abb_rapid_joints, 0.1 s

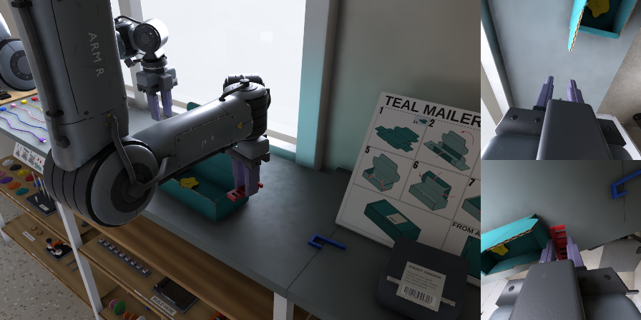R joints -8 1 -4 99 -36 -90 52, 366 -178 98, 0 -1 -100, -21 -98 1, 25. L joints 10 -7 9 84 -69 -99 -33, 451 181 140, 0 0 -100, -100 6 0, 30. Torso joints 709. Base. Camera -153 -593 565, 66 54 -52, 63 -78 -2
T_ROB_R: MoveAbsJ [-8.0,0.9,-4.5,98.5,-35.5,-90.4,52.4], vmax, fine, tool0;
T_ROB_R: g_MoveTo 25.3;
T_ROB_L: MoveAbsJ [10.3,-7.1,9.4,84.4,-69.0,-99.4,-32.7], vmax, fine, tool0;
T_ROB_L: g_MoveTo 29.9;
Set_torso [708.7];
Set_base [0.0,0.0,0.0];

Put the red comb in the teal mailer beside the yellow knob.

T_ROB_R: MoveAbsJ [-4.5,0.9,-12.3,94.7,-34.8,-90.4,52.9], vmax, fine, tool0;
T_ROB_R: g_MoveTo 17.7;
